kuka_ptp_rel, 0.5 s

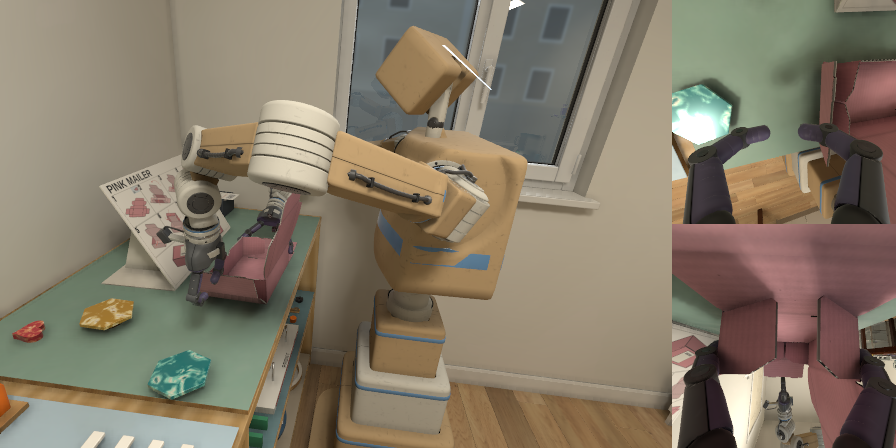R joints 75 40 -94 83 -32 29 -38, 450 -93 56, 3 83 -55, -100 3 0, 126, tips 0 -75 144, 0 87 138. L joints 117 38 -121 93 -59 24 -124, 456 256 127, 8 -25 -97, -5 -97 24, 29, tips 0 23 130, 0 -22 131. Torso joints 482. Base. Camera 181 823 530, 5 -93 -37, -99 -9 8

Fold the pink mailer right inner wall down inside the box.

R: PTP_REL {A1 0.00, A2 0.03, A3 0.01, A4 0.07, A5 0.01, A6 -0.04, A7 0.01}
R: SET_thumb({thumb_x 0.0, thumb_y 1.1, thumb_z 0.1})
L: PTP_REL {A1 -8.99, A2 0.50, A3 -0.31, A4 -1.32, A5 6.93, A6 -4.87, A7 -1.46}
L: GRIP(28.5)
